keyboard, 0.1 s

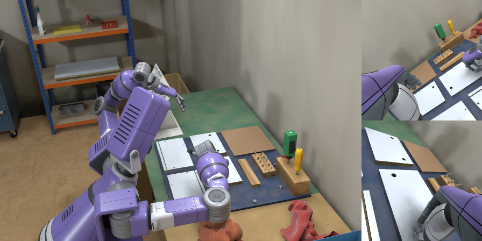R 92 1110 1446, -3 100 -4, 66 5 75, 2, tips 15 35 124, 16 59 125, 7 45 62, -10 43 56. L -103 865 1634, 0 100 0, -98 0 -20, 96, tips 15 12 123, 21 -106 124, 4 -106 125, -13 -107 122. Base. Camera 1999, -3 49 87, 100 6 0

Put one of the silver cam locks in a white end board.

R> x2
